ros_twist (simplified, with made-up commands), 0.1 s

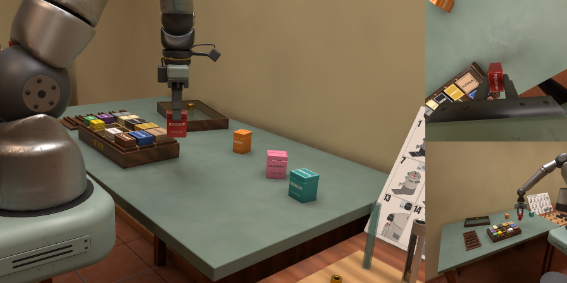R 430 243 143, 0 0 -100, -48 -88 0, 29. Base. Camera -112 -650 411, 56 77 -31, 81 -58 4

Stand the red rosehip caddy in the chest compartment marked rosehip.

twist: {linear: {x: -0.082, y: 0.189, z: 0.000}, angular: {x: 0.00, y: -0.01, z: 1.79}}
gripper: {position: 0.000}
cmd_vel: {linear: {x: 0.000, y: 0.000}, angular: {z: 0.00}}
